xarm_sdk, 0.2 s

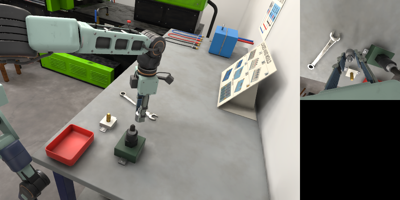R 499 420 919, 0 0 -100, 72 -69 0, 34. Camera 758 -82 1413, -33 73 -60, 85 51 14
arm.set_servo_cartesian([499.4, 420.4, 918.9, 179.9, 0.2, 46.0])
arm.set_gripper_position(208)

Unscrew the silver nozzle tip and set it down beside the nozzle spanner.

arm.set_servo_cartesian([499.9, 419.6, 890.9, 180.4, 0.1, 45.5])
arm.set_gripper_position(0)
